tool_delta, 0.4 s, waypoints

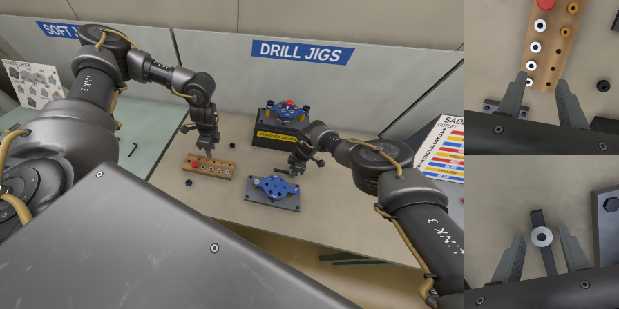R 305 687 393, 0 100 0, -23 0 -97, 42. L -92 541 412, 1 100 0, 22 0 98, 37. Base. Head 28 54. Camera 711, 0 81 59, 100 0 0

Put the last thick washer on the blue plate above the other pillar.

R501500500500500500459
